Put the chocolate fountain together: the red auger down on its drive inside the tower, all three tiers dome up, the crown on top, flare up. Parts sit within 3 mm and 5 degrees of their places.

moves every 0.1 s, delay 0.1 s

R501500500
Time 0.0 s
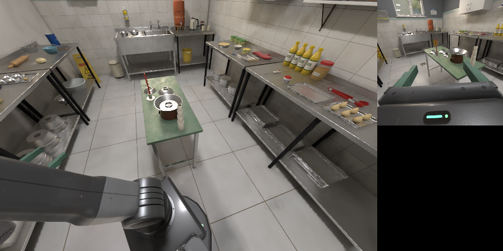C547 R369606312520508598598495480110e407526260

B501501499
B503504495
B507509489
R500500501 B510514484
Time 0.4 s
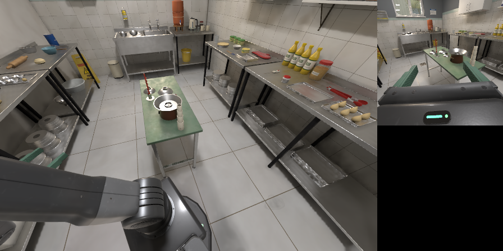C547 R369606312520508598598495480110e407526259

B514518479
B517522474
B521526470
B524530465
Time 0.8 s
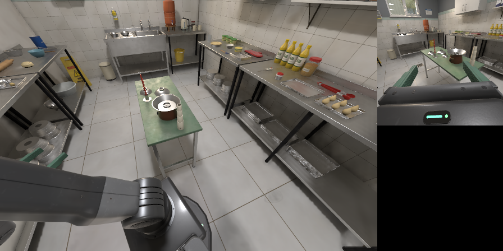C547 R369606312520508598598495481110e409526259

B527534460
B529537456
B532540452
B535543448
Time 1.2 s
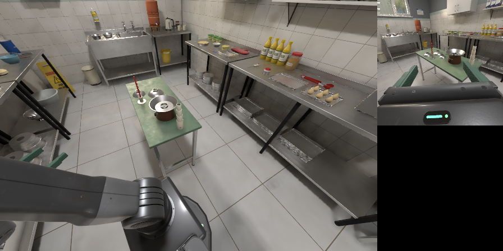C547 R369606312520508598598495480110e410526259

B538546445
B540548442
B542550439
B543552437
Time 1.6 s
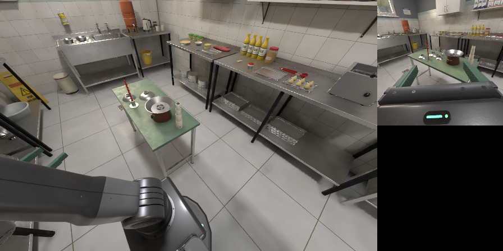C547 R369606312520508598598495480110e411526258

B544554435
B546555434
B547555433
B548556432
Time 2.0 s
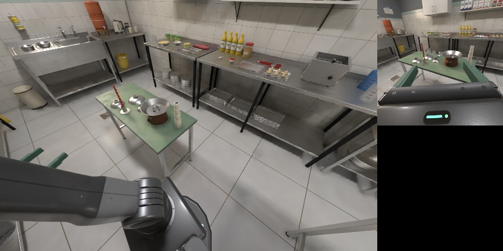C547 R369606312520508598598495480110e411526258

B548557431
B547557431
B547556431
B547555432
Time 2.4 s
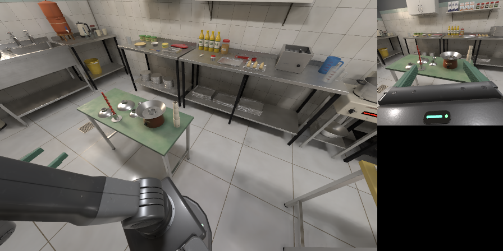C547 R369606312520508598598495480110e411526258

B546554434
B544553436
B543552437
B542550439
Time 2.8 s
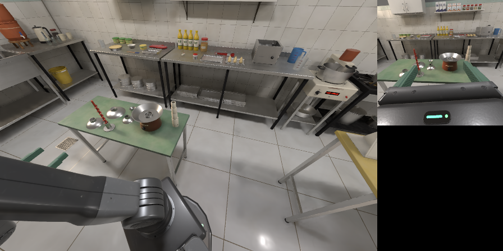C547 R369606312520508598598495480110e411526258

B539548443
B537545446
B535542449
B532539453
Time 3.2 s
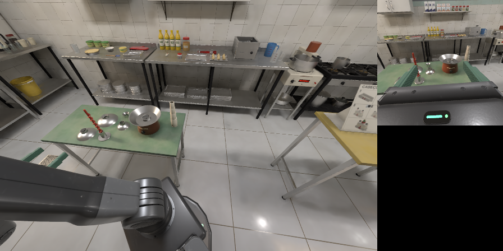C547 R369606312520508598598495480110e410526259

B529536457
B526533461
B523529465
B519525470
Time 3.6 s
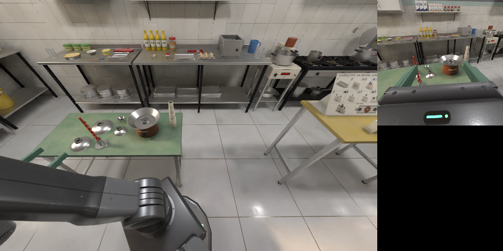C547 R369606312520508598598495480110e410526259

B516521475
B513517480
B510513485
B506508491
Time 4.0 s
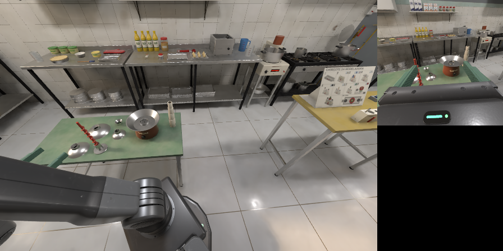C547 R369606312520508598598495480110e409526259

B503504496
hold
hold
R509500510497500501500
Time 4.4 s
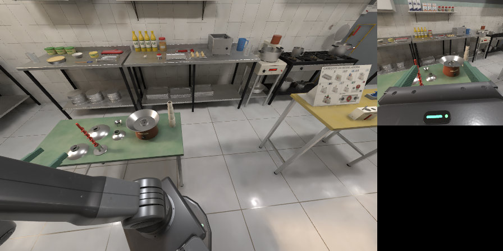C547 R369606312520508598598495480110e407526260

R518500521494500501500
R527498532491500502500
R531496537489500503500
R533493539488500503500
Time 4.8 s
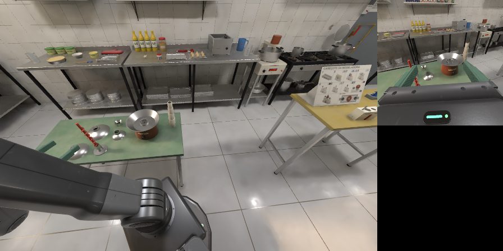C547 R377606322520518596598495481110e414521265

R532491538487500503500
R531490538486500504500
R531490539486500504460
R531491539486500504460
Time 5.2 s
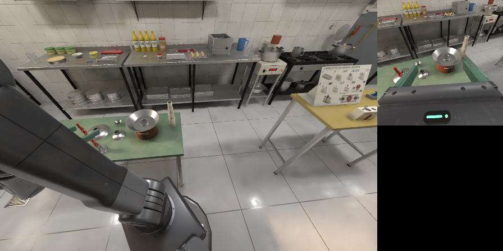C547 R391602339519538591598496481110e435512275

R530492539485500504460
R530494539485500504500
R530496539485500504460
R530500539485500503481
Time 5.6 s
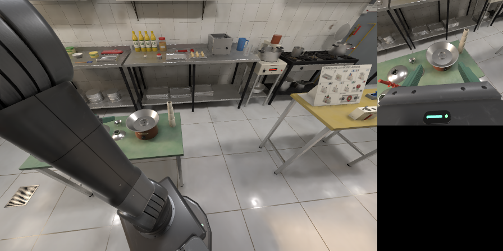C547 R403600357516558580598497482074e454509277

R530503539485500503500
R531506538485500504500
R532508538486500504500
R532510537486500503500
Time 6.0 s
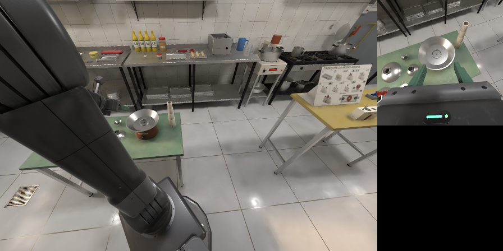C547 R417601374512576564599498483066e459508277

R531511537486500503500
R532512537486500503500
R532513536487500503500
R532514535487500503500
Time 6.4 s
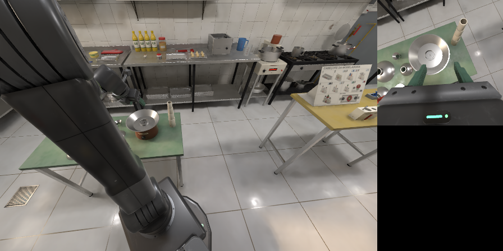C547 R431606390508588547599500483066e456509286

R533514535488501502500
R533514536491501501500
R533514536495500501500
R534514535
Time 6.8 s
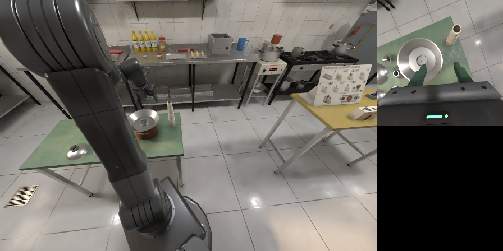C547 R445613406506594533599500483066e453513304

R534513535500500500500
R532513534
R529513531
R522510523
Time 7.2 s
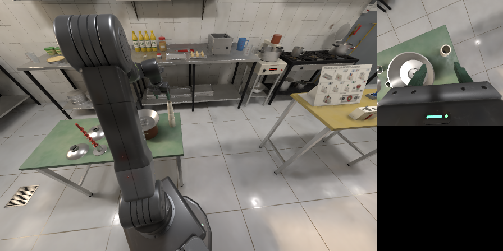C547 R459619421505595531599500483066e455519319

R514507514
R506503506
R502500501
hold
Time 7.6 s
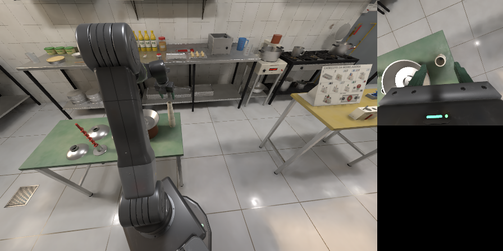C547 R464622427505595532599500483066e457523327

hold
hold
hold
R499498497
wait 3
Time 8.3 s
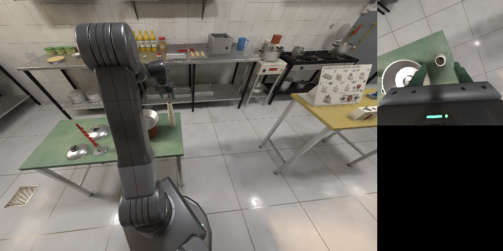C547 R464622427505595532599500483066e457523326

R500509500
R501519502
R501526504
R501527505500500500492
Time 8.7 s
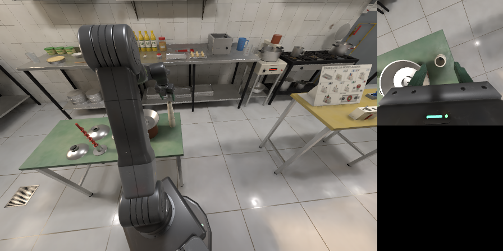C547 R464626428505595532599500483066e456524329

R501526504
R501523503500500500484
R501518502
R500513502
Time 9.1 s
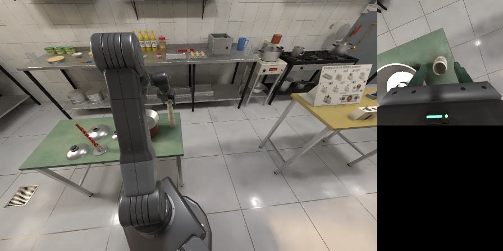C547 R464638430505595531599500483060e456529336

R500507500
hold
hold
R500498499500500500471
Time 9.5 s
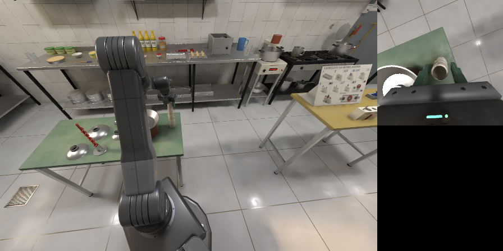C547 R464642431505595531599500483050e455531338

hold
hold
hold
hold
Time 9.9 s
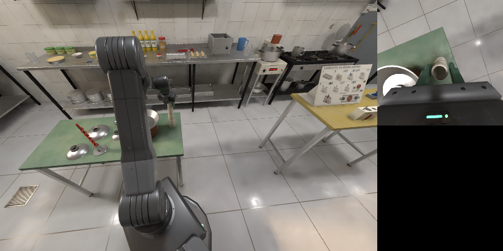C547 R464642431505595531599500483033e455531338

hold
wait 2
R500487498
R500475496
R499462490
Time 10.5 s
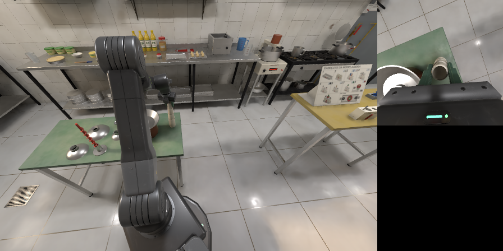C547 R464640431505595531599500483034e456530337

R498454483
R497450477
R494451474500499500500
R489452474500496500500
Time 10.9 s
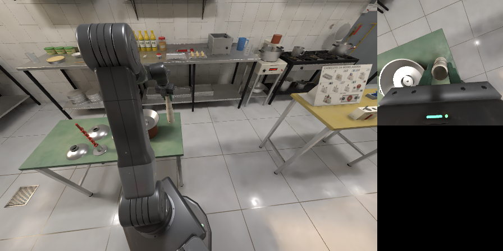C547 R464622424505595531599500483034e457522325

R483453474500493500500
R475456476500492500500
R468460478501491500500
R459469479501490500500
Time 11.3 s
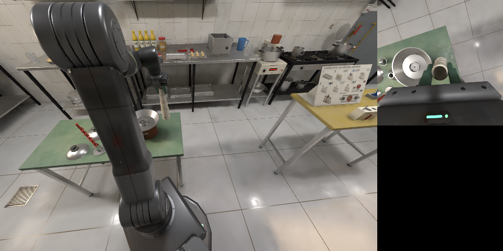C547 R457602414503595531600500492034e457515309

R453480480500490500500
R449494482500490500500
R449505482500490500500
R452515483500492500500
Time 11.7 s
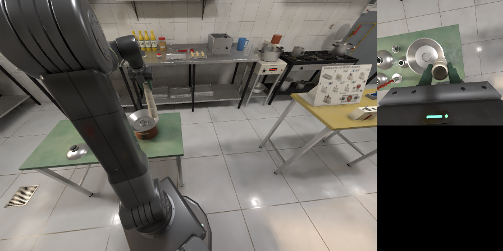C547 R438593405498595532600500506034e454512300

R458521485500493501500
R470521490
R482516495500498500500
R492508498
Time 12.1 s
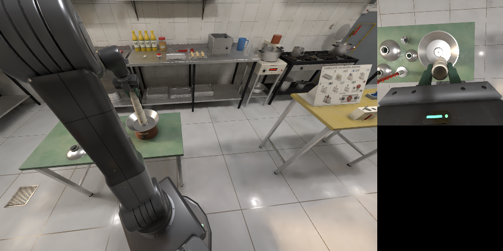C547 R420601399495595532599500516034e450513299

hold
hold
hold
hold
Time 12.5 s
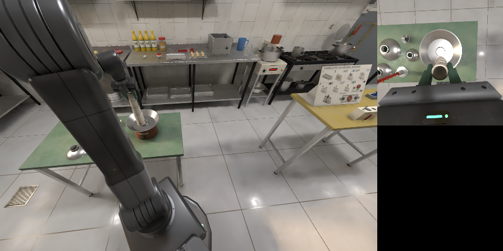C547 R418604399495595531599500517034e449513300

hold
R501499500
hold
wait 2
R499499508
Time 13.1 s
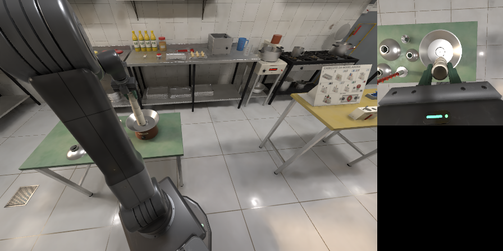C547 R418604399495595531599500517034e449513300

R498499518
R497500524
R496501523
R497506518
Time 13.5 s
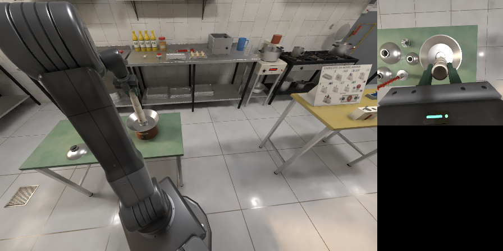C547 R417604408495595531599500517034e447515306

R499511513500500501500
R500513506
R500513501
R500513498
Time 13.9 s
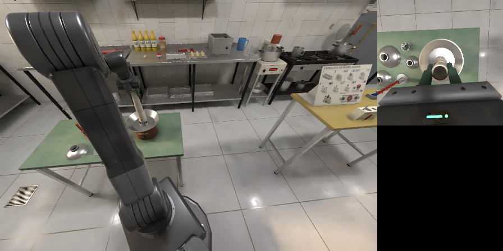C547 R416610413494595531599501517034e444518312

R500512498
R500510498
R500508498
R500505499
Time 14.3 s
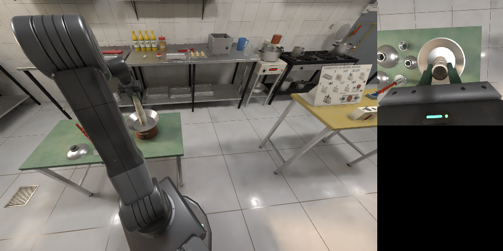C547 R416615412494595531599500517034e443519314

R500503499500500500522
R500501499
hold
hold
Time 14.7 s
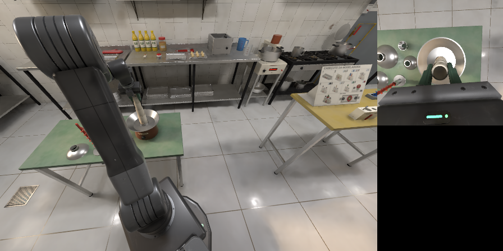C547 R416617413494595531599500517041e443519315

hold
hold
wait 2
R501488496
R501477494
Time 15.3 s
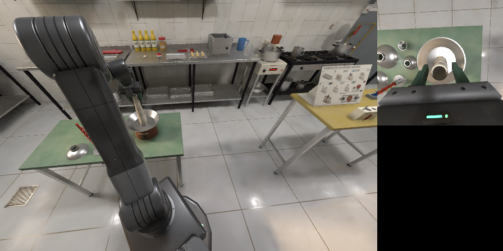C547 R416616412494595531599500517056e443520315

R497470490
R491470485
R480475478500499500500
R470482471500498500500
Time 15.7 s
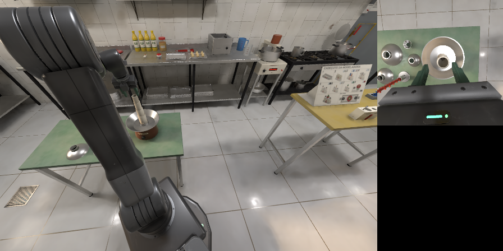C547 R413604408494595531599500517056e445516309

R463493468500497500500
R460503469500497500488
R458509472500496500500
R458512473500495500500
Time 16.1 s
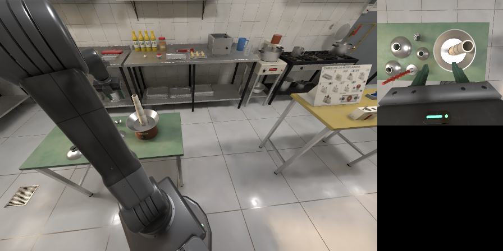C547 R397603395493595531598500521056e443514301

R457512474500495500500
R457511474500495500500
R457509474500496501500
R456507473500496501500
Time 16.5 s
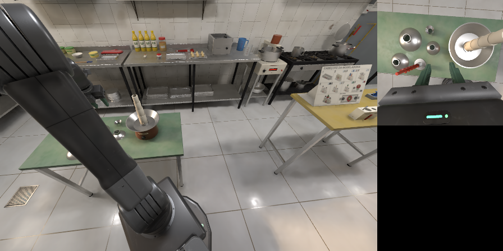C547 R378608383492595531596499528044e436515299

R456505473500495501500
R456505474500495500500
R459504475500496500500
R462503477500497501500
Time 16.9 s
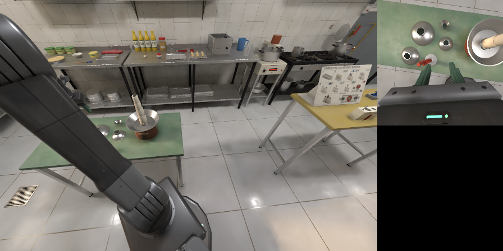C547 R359611372490595530594499534044e428518297

R472503483
R482503489
R492501494
R498500498
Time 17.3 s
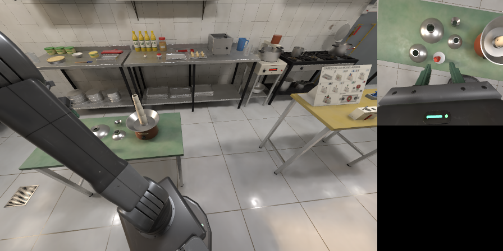C547 R348612365489595530593500536044e422520295

hold
hold
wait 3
R502498500
hold
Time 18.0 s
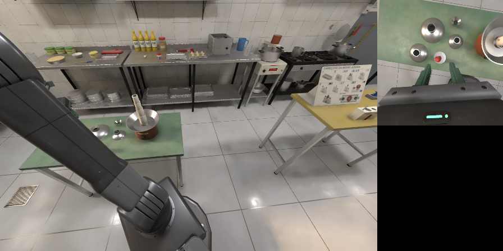C547 R348612365488595530593500536044e421520295

hold
hold
R497501499500503500500
R494503499500508500500
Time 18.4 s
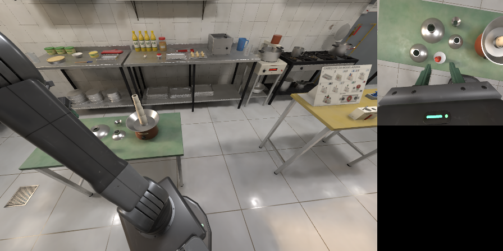C547 R348612365488595530593500536044e421520295

R493509500500512500500
R494514502500514500500
R496520503500514500500
R499523504500512500492
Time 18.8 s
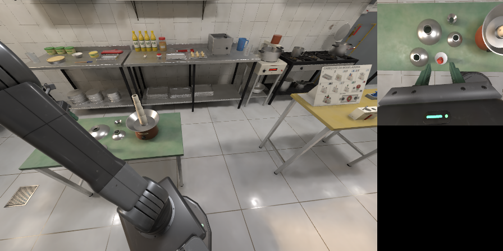C547 R344617366494595532598500518044e416523297

R501523504500507500500
R502521504500502500484
R501517504
R501513503
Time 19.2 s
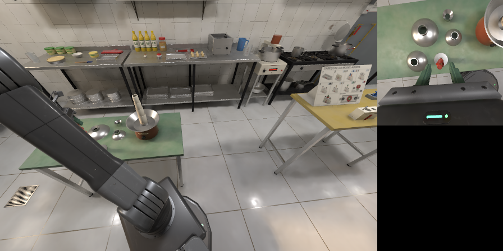C547 R344627368497595532600500509032e410527300

R501507501
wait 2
R501499499500500500472
hold
R501499500
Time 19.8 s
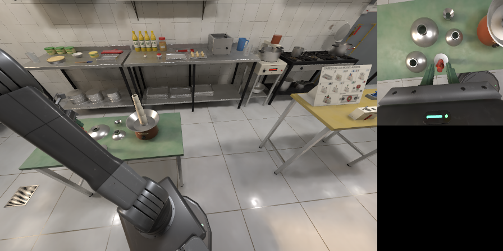C547 R344630368497595532600500509028e409528301

hold
hold
hold
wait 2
R501488500
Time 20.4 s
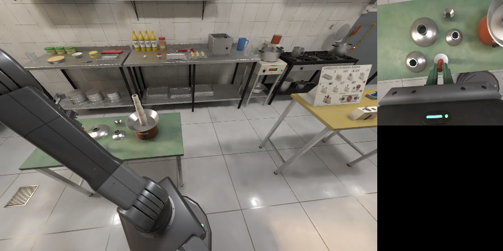C547 R344630368497595532600500509011e409529301

R501477500
R501469499
R502467500
R504469502
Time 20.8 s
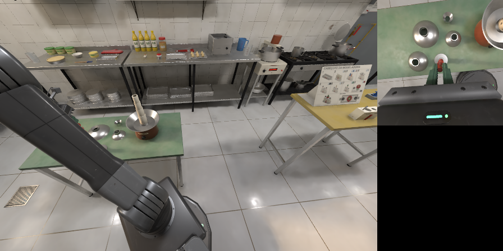C547 R344620368497595532600500510011e412526299

R509472505
R519471512
R528468518
R534466521500499500500
